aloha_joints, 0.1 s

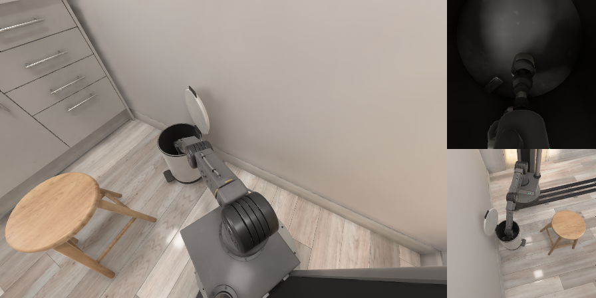R joints 3 100 8 36 -12 44 -145, 649 2 95, 0 0 -100, -51 -86 0, 40. Torso joints 21. Camera 2 113 1068, 51 -32 -80, -53 -85 0
[0.047, 1.745, 0.143, 0.630, -0.201, 0.772, -2.532, 1.00, 0.021]

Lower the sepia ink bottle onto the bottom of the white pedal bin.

[0.048, 1.736, 0.142, 0.643, -0.202, 0.769, -2.531, 1.00, 0.021]
